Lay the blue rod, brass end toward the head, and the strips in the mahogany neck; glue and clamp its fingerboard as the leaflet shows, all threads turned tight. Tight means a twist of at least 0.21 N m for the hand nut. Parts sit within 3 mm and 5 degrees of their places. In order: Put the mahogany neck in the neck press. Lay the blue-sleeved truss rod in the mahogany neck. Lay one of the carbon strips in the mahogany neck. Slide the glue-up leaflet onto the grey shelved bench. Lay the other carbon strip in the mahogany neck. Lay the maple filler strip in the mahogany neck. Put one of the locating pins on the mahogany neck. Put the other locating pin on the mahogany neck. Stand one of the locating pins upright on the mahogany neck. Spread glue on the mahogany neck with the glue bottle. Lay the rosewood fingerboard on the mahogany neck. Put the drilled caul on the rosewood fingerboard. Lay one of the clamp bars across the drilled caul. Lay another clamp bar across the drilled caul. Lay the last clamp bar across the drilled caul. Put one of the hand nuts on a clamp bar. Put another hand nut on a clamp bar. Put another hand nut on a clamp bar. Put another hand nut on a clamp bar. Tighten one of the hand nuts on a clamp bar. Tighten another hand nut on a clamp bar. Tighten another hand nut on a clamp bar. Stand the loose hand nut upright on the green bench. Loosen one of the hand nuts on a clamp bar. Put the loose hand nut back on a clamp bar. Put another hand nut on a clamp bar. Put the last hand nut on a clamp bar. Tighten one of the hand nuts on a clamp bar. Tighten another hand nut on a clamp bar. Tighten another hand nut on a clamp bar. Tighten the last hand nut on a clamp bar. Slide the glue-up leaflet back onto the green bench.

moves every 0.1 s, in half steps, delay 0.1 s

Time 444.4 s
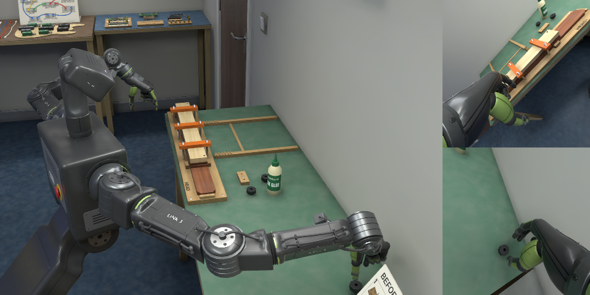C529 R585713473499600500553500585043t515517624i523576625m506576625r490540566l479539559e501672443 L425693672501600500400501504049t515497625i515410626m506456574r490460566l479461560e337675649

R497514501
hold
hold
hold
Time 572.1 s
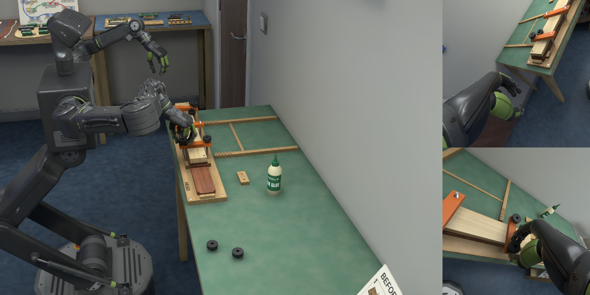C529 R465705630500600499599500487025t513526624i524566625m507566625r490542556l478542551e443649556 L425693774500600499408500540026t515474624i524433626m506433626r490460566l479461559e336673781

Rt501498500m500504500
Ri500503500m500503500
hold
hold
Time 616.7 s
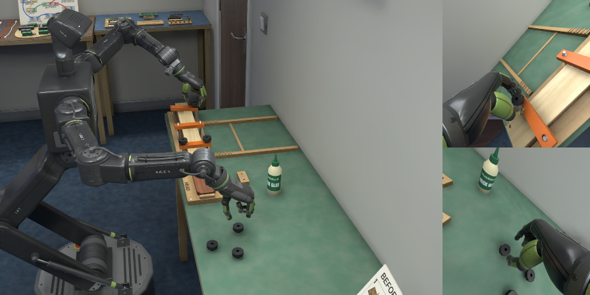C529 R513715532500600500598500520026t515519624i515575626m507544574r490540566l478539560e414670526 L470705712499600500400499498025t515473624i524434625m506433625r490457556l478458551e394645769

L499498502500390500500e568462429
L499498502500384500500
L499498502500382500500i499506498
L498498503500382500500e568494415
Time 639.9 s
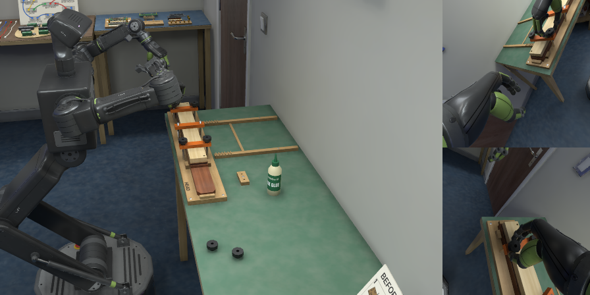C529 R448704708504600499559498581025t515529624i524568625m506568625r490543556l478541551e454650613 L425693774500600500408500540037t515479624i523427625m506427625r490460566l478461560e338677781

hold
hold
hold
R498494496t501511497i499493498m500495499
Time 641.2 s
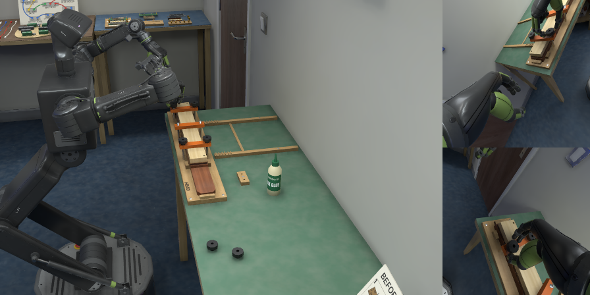C529 R448702708504600498564499577034t516523624i524573625m507572625r490542557l478541551e453649614 L425693774500600500408500540037t515479624i523427625m506427625r490460566l478461560e338677781

R503426481t499495500i500504500m500504500r501497504l500500504
R515434443502508501500r500499505l501499504
R525456404502512501500l501499504
R533478381500516500500r500501503e502490395
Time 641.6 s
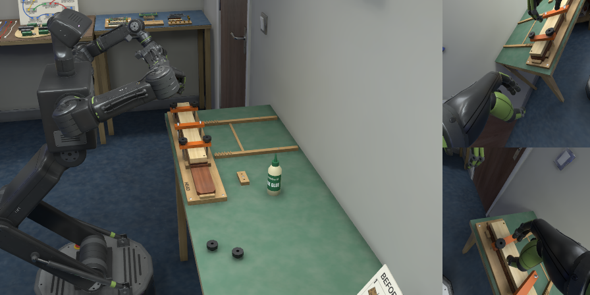C529 R451689700503600499567499574042t515518624i524576625m507576625r490540564l478539557e452643608 L425693774500600500408500540037t515479624i523427625m506427625r490460566l478461560e338677781

R535492373499516502500r500500502e495496388
R535498373499516502500r500500501e490506385
R535500373499518502500e483514385
R535500373499518502500e473518386
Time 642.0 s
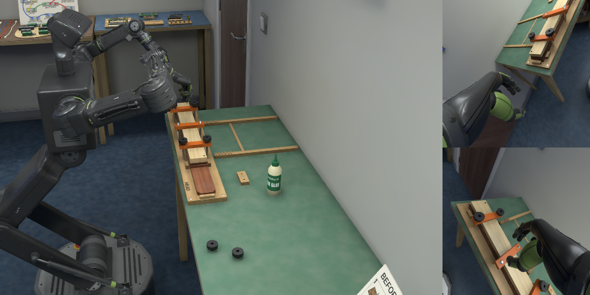C529 R459687673503600499576499565044t515518624i524576625m507576625r490540566l479539559e452643583 L425693773500600500408500540037t515479624i523427625m506427625r490460566l478461560e338677781

R536500371499518502500e463522387
R536498371499516502500e453524390
R536498371499516502500e446526398
R535498373499518502500e440530403
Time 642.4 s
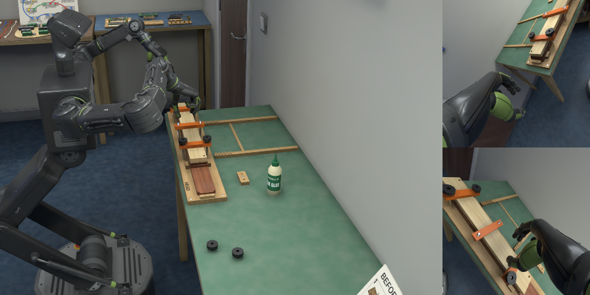C529 R467688646501600499583499555044t515517624i524576625m507576625r490540566l479539559e444648558 L425693774500600500408500540037t515479624i523427625m506427625r490460566l478461560e338677781

R537500374500518500500e436532414
R537500374500518500500e431534421
R535498373499518502500e431530433
R535498373499518502500e432528443
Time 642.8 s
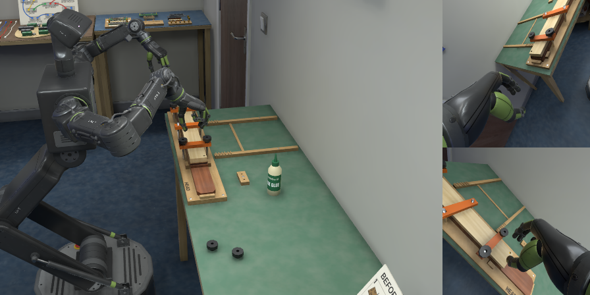C529 R476688619501600499590500543044t515517624i524576625m507576625r490540566l479539559e430655539 L425693774500600500408500540037t515479624i523427625m506427625r490460566l478461560e338677781

R537498374500518500500e436528452
R537500374500520500500e440528460
R538498373500520500500e448524470
R538498373500520500500e454520476
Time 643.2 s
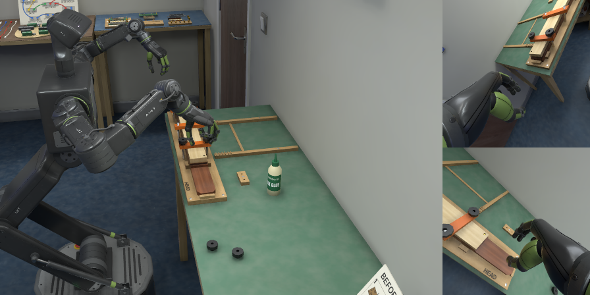C529 R484688592500600500595500530044t515517624i524576625m507576625r490540566l479539559e416661527 L425693773500600500408500540037t515479624i523427625m506427625r490460566l478461560e338677781

R537498374498520499500
R537498374497522501500
R535498373499522502500
R536498371500520500500
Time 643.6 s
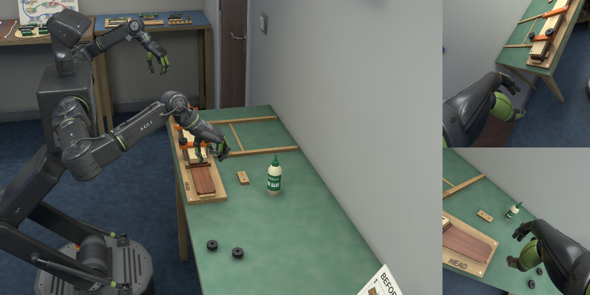C529 R492687565499600500599501515044t515517624i524576625m507576625r490540566l479539559e408665523 L425693773500600500408500540037t515479624i523427625m506427625r490460566l478461560e338677781

R538498373498520499500
R537500374498522499500
R537498377498522499500
R537498377498520499500
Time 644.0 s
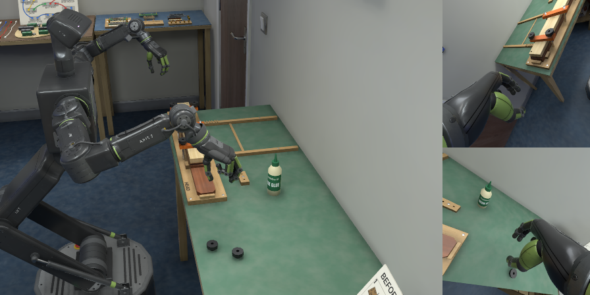C529 R501687537499600501600501500044t515517624i524576625m507576625r490540566l479539559e406665523 L425693773500600500408500540037t515479624i523427625m506427625r490460566l478461560e338677781

R537504377498520499500e531482515
R535522388498520499500
R531542402497518498500
R521574433497512498500
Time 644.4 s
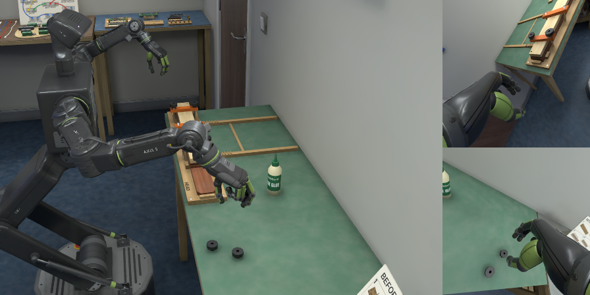C529 R509691512499600501599501485044t515517624i524576625m507576625r490540566l479539559e412663525 L425693773500600500408500540037t515479624i523427625m506427625r490460566l478461560e338677781

R514594464498506499500
R507596485
R502586497
R499562502
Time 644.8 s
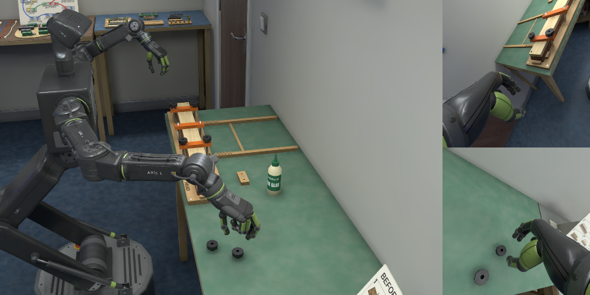C529 R511710504499600500598501481044t515517624i524576625m507576625r490540566l479539559e415667527 L425693773500600500408500540037t515479624i523427625m506427625r490460566l478461560e338677781

R500538504
R499516502
hold
hold
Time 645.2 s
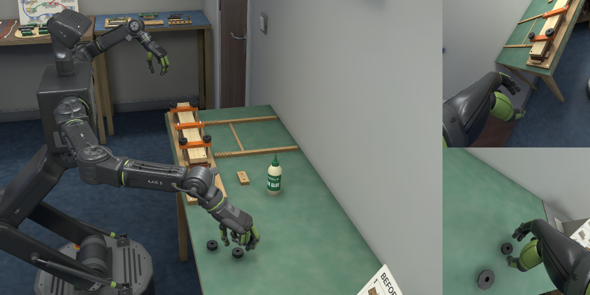C529 R511718504499600500598501481044t515517624i524576625m507576625r490540566l479539559e414669526 L425693773500600500408500540037t515479624i523427625m506427625r490460566l478461560e338677781

hold
hold
R501498503
R501496506
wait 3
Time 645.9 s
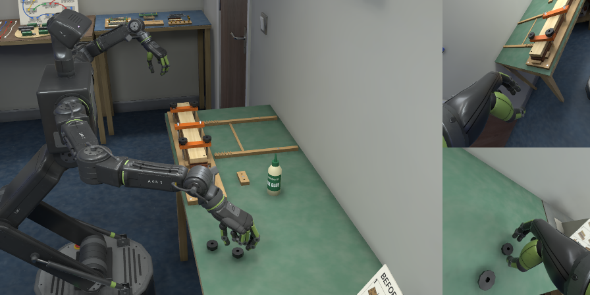C529 R512718505500600500598500481044t515517624i524576625m507576625r490540566l479539559e414669526 L425693773500600500408500540037t515479624i523427625m506427625r490460566l478461560e338677781

R499506502t500503500i500499500m500499500
R499514502t501507500i500497500m500497500r500500498l500500499
R499524502t500502500i500499500m500499500r500501500l501500500
R500528500501502498500t500499500r500500501l500500501
R499526502r500500501
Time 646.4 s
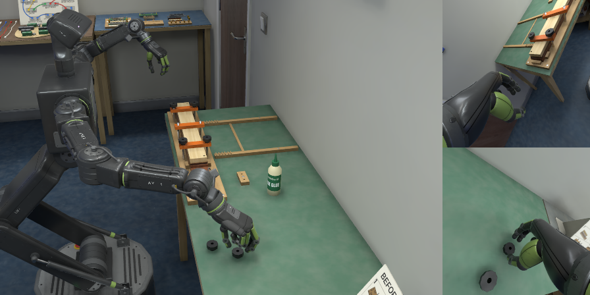C529 R512721505500600500598500481037t515522624i524574625m507574625r490540565l479539559e414670526 L425693773500600500408500540037t515479624i523427625m506427625r490460566l478461560e338677781

R499518502t500505500i500494500m500494500
Rt500511500i500488500m500488500
R500500500t500505500i500494500m500495500
Rt500507499i499497499m500497499r500500499l501500499
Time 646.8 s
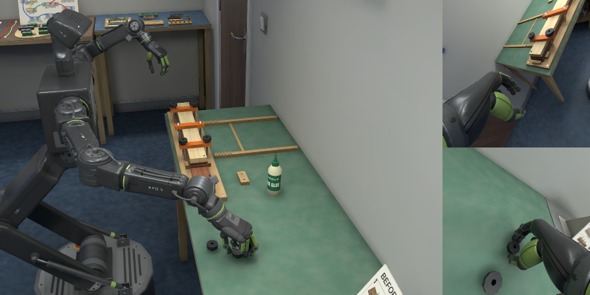C529 R512725505500600501598500480029t515525624i524569625m507569625r490540566l478539560e414671526 L425693773500600500408500540037t515479624i523427625m506427625r490460566l478461560e338677781

Rt502518495i499494498m499494497r500500497l501500497
Rt503528490i498488496m499489495
R499496502i498487496m499488495r500500497l501500497
R499484502t502526491i498484496m500486495r500500497l501500497
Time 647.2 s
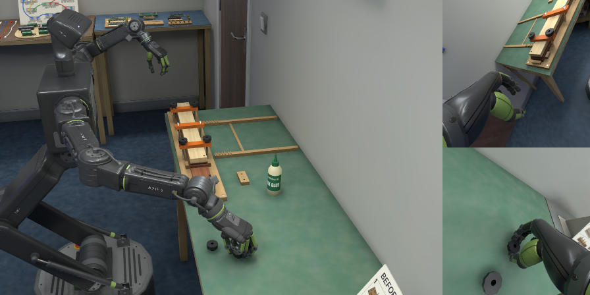C529 R512725505500600501598500480024t515528624i524568625m506567625r490540564l479539557e414671526 L425693773500600500408500540037t515479624i523427625m506427625r490460566l478461560e338677781

R500468500r500500497
R500442500m500487495r500500497l500500498
R497418501t502527490i498485495r500500497l500500498
R496400507498498499500t502526490i498486495l500501498
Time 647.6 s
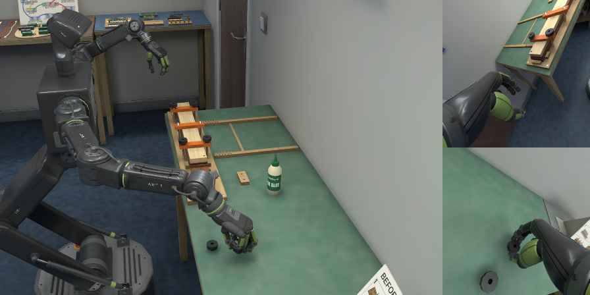C529 R512719505500600501598500480024t515528624i524567625m506566625r490540560l479539554e414670526 L425693773500600500408500540037t515479624i523427625m506427625r490460566l478461560e338677781

R495394516499494502500e502472504
R486402541499486502500t502525491i499487496m500489496r500501498l500501499
R478420572500476500500
R467452597500466500500t502526491i498486496m499488496r500501499l500501499
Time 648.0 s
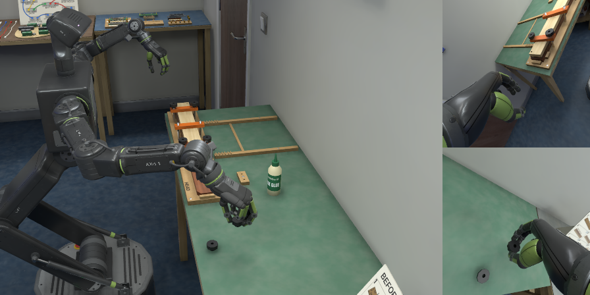C529 R510697509500600500599500486024t515528624i524567625m506567625r490540558l479540552e413665526 L425692773500600500408500540037t515479624i523427625m506427625r490460566l478461560e338676781

R461478617502456501500
R460494626502454501500m499488495r499502499l500501499
R461500629502454501500
R458502630502454501500t503525491
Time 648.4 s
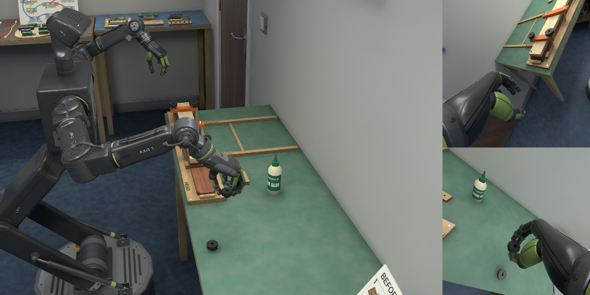C529 R502691532501600500599499514024t515529624i524568625m505567625r490541557l478541551e407666523 L425693773500600500408500540037t515479624i523427625m506427625r490460566l478461560e338677781

R458502630502452501500
R458502630502452501500
R461502629501452503500
R461502629501452503500
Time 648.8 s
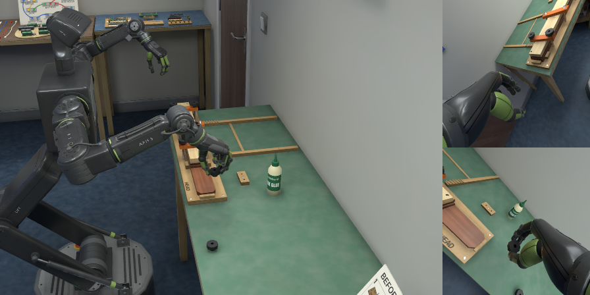C529 R493691559501600499588500547024t515528624i523567625m505566625r490542556l478542551e405666522 L425693773500600500408500540037t515479624i523427625m506427625r490460566l478461560e338677781

R460502631503450502500e530488512 Le499500502
R458500630503450502500e534482517
R459498628502448501500
R459500628502448501500
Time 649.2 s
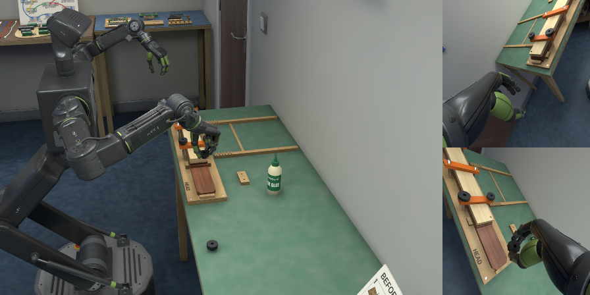C529 R484691587500600499566500575024t515528624i523567625m505566625r490542556l478542551e411664525 L425693773500600500408500540037t515479624i523427625m506427625r490460566l478461560e338677781

R458500627502448501500
R459500625502448501500
R460498624502446501500
R459498625502446501500e576482567
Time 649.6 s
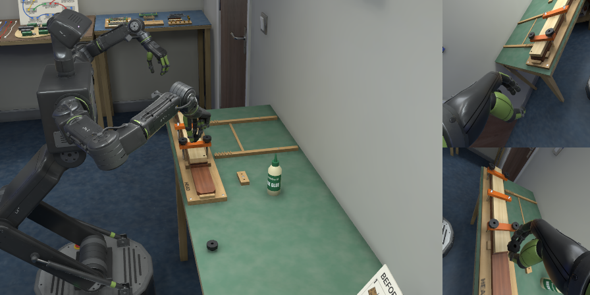C529 R475691614500600499532501595024t515528624i523567625m505566625r490542556l478542551e425661533 L425693773500600500408500540037t515479624i523427625m506427625r490460566l478461560e338677781

R459500625502446501500e575482576
R460500624503446499500e575486590
R460498624503444499500e574494601
R459498621500446500500e567496611
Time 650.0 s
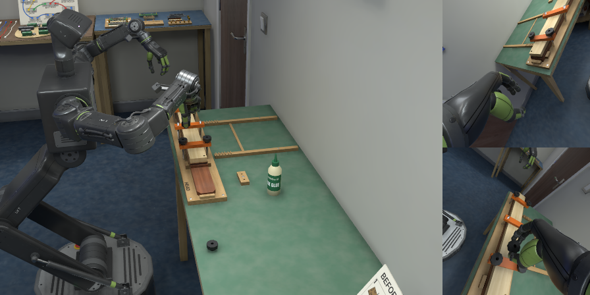C529 R466692641500600499491501600024t515528624i523567625m505566625r490542556l478542551e441657550 L425693774500600500408500540037t515479624i523427625m506427625r490460566l478461560e338677781

R462500613500450500500e557498616
R468504591503460499500e539502596
R476510565503470499500t501525491
R487516532502484501500
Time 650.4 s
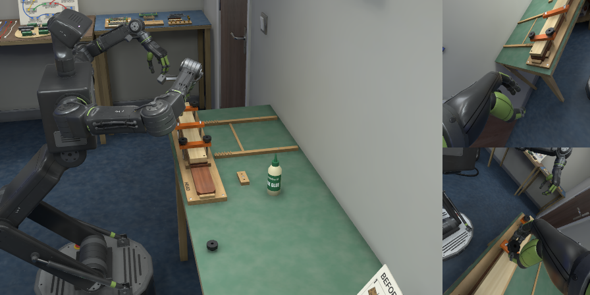C529 R458692666500600499455501589024t515528624i523567625m505566625r490542556l478542551e453657574 L425693774500600500408500540037t515479624i523427625m506427625r490460566l478461560e338677781

R496518507
hold
hold
R498498499501500498500
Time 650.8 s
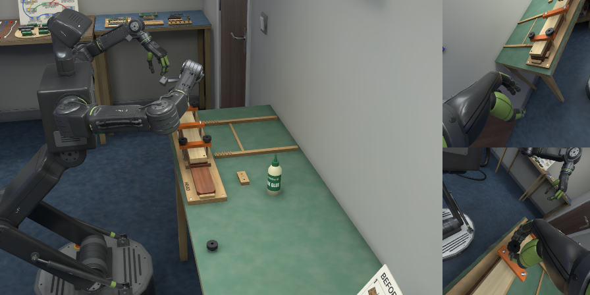C529 R456696670499600500449500586024t514528624i523567625m505566625r490542556l478542551e455659578 L425693773500600500408500540037t515479624i523427625m506427625r490460566l478461560e338677781

hold
hold
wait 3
R498498496
R497498493
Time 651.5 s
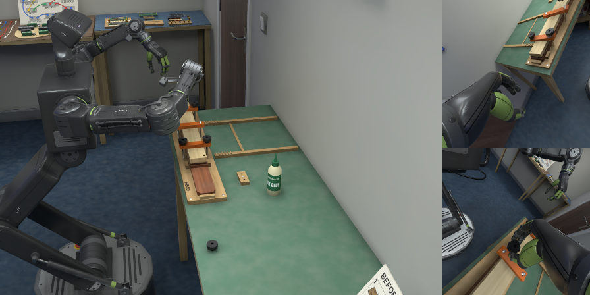C529 R456696670500600500449500586024t514528624i523567625m505567625r490542556l478542551e455659578 L425693774500600500408500540037t515479624i523427625m506427625r490460566l478461560e338677781

hold
hold
hold
R498508492
